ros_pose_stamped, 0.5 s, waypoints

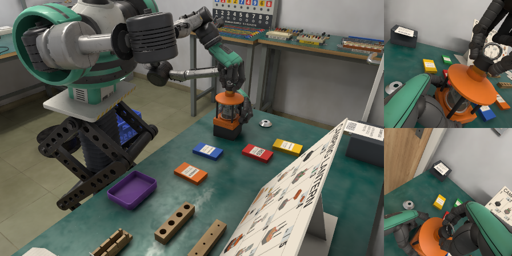R 442 89 183, 1 1 -100, 97 -23 0, 23, tips 15 27 125, 24 65 125, 7 65 126, -10 40 66, -21 39 60. L 446 103 60, -23 -82 -53, -96 28 0, 70, tips 15 -5 125, 23 -91 127, 7 -91 125, -10 -43 56, -22 -42 51. Base. Camera 615 -797 561, -28 81 -52, 95 32 -1
right_pose: {position: {x: 0.4417, y: 0.0889, z: 0.1827}, orientation: {x: -0.783, y: -0.622, z: -0.005, w: 0.001}}
right_gripper: {position: 0.0226}
right_thumb: {thumb_x: 0.0145, thumb_y: 0.0274, thumb_z: 0.1246}
right_index: {index_x: 0.0237, index_y: 0.0651, index_z: 0.1255}
right_middle: {middle_x: 0.0066, middle_y: 0.0650, middle_z: 0.1261}
right_ring: {ring_x: -0.0098, ring_y: 0.0404, ring_z: 0.0663}
right_little: {little_x: -0.0210, little_y: 0.0391, little_z: 0.0596}
left_pose: {position: {x: 0.4459, y: 0.1035, z: 0.0602}, orientation: {x: 0.526, y: -0.698, z: 0.291, w: 0.388}}
left_gripper: {position: 0.0705}
left_thumb: {thumb_x: 0.0150, thumb_y: -0.0054, thumb_z: 0.1254}
left_index: {index_x: 0.0232, index_y: -0.0907, index_z: 0.1266}
left_middle: {middle_x: 0.0066, middle_y: -0.0910, middle_z: 0.1251}
left_ring: {ring_x: -0.0099, ring_y: -0.0432, ring_z: 0.0557}
left_little: {little_x: -0.0219, little_y: -0.0421, little_z: 0.0509}
base: {forward: 0.0000, left: 0.0000, turn_left: 0.000}

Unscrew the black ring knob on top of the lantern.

right_pose: {position: {x: 0.4408, y: 0.0872, z: 0.1830}, orientation: {x: -0.393, y: -0.920, z: 0.001, w: 0.000}}
right_gripper: {position: 0.0035}
right_thumb: {thumb_x: 0.0181, thumb_y: 0.0558, thumb_z: 0.1134}
right_index: {index_x: 0.0216, index_y: 0.0514, index_z: 0.1208}
right_middle: {middle_x: 0.0056, middle_y: 0.0501, middle_z: 0.1197}
right_ring: {ring_x: -0.0098, ring_y: 0.0404, ring_z: 0.0608}
right_little: {little_x: -0.0202, little_y: 0.0391, little_z: 0.0554}
left_pose: {position: {x: 0.4460, y: 0.1032, z: 0.0605}, orientation: {x: 0.526, y: -0.699, z: 0.292, w: 0.387}}
left_gripper: {position: 0.0558}
left_thumb: {thumb_x: 0.0157, thumb_y: -0.0307, thumb_z: 0.1236}
left_index: {index_x: 0.0225, index_y: -0.0780, index_z: 0.1268}
left_middle: {middle_x: 0.0069, middle_y: -0.0780, middle_z: 0.1241}
left_ring: {ring_x: -0.0101, ring_y: -0.0426, ring_z: 0.0560}
left_little: {little_x: -0.0213, little_y: -0.0413, little_z: 0.0516}
base: {forward: 0.0001, left: 0.0001, turn_left: 0.000}
